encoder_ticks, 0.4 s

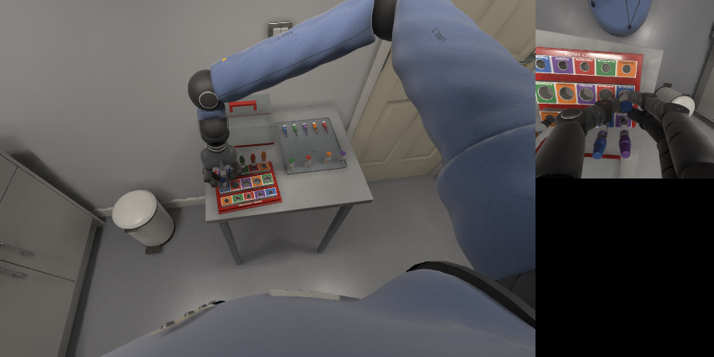R joints 88 14 -111 109 -67 -8 89, 607 75 938, 0 5 -100, -7 100 5, 9, tips 0 -17 176, 15 14 178, -15 15 178. Torso joints 870. Base. Head -8 57. Camera 127 -13 1672, 53 -7 -84, -14 -99 0
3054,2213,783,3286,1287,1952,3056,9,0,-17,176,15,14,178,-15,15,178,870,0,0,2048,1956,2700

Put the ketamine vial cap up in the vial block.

3046,2212,780,3280,1291,1945,3051,0,0,-13,175,15,11,177,-15,12,177,870,0,0,2048,1956,2698
